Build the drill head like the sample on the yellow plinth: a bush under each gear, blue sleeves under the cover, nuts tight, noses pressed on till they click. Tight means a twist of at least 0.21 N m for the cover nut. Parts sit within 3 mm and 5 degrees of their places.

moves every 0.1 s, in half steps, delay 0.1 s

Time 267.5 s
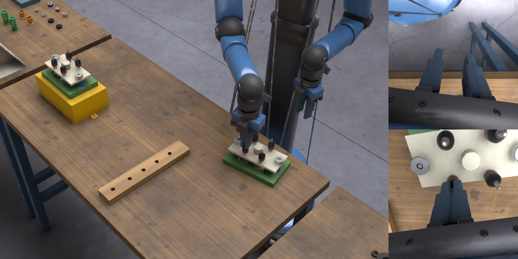C543 R544779531500600500585500447004e534724610 L597782572500600500554500416031e646725636

R500502502500500500510
R500502502500500500508
hold
hold
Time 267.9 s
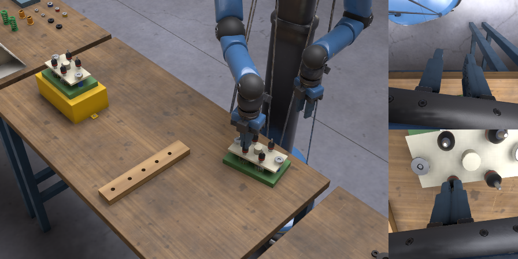C543 R544779531500600500585500447004e534724610 L597782573500600500554500416031e646725636

hold
hold
R500498502
R498478502
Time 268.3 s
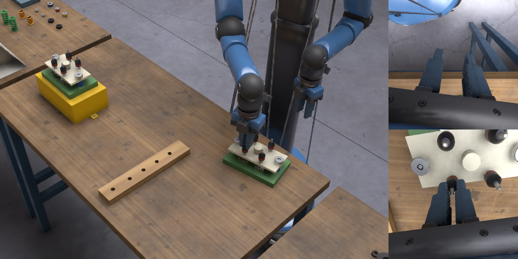C543 R544779531500600500585500447012e534724610 L597782573500600500554500416031e646725636

R494456503500500500517
R479454512
R461466526
R437490539
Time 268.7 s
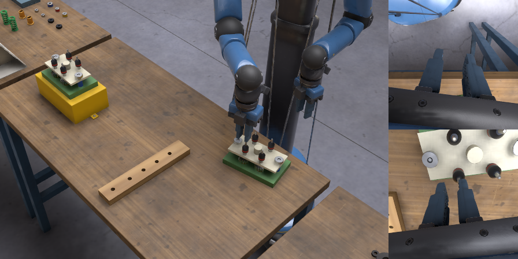C543 R541771533500600500585500447025e533725611 L597782573500600500554500416031e646725636

R418512549
R409526556
R409528556
R411530555
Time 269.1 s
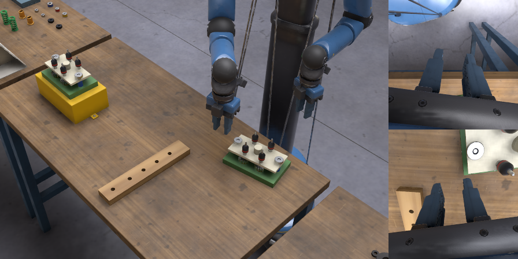C543 R523774544501600500584499447029e527730621 L597782573500600500554500416031e646725636

R420532549
R444532536
R468526521
R485516508
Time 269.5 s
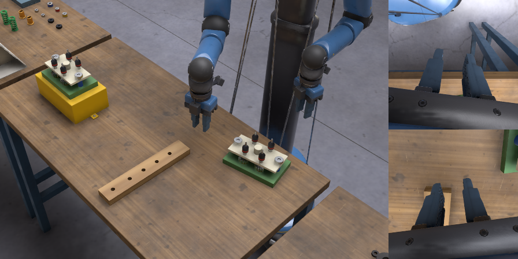C543 R508781553501600500585499447029e522733631 L597782573500600500554500416031e646725636

hold
hold
hold
hold
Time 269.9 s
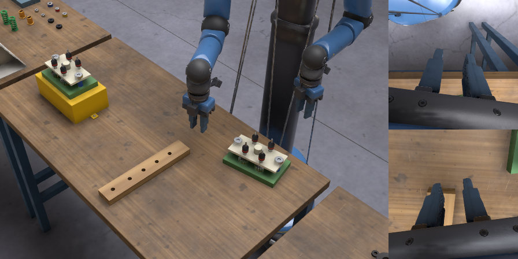C543 R507782554500600500585500447029e522734632 L597782573500600500554500416031e646725636

hold
hold
hold
hold
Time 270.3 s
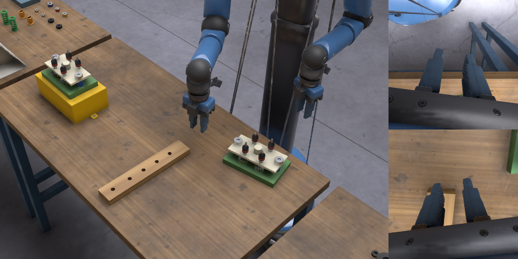C543 R507782554500600500584500447029e522734632 L597782573500600500554500416031e646725636

hold
hold
hold
hold
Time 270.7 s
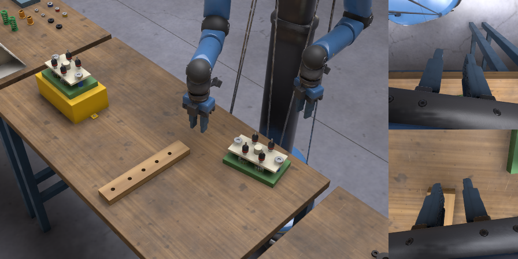C543 R507782554500600500585500447029e522734632 L597782573500600500554500416031e646725636

done
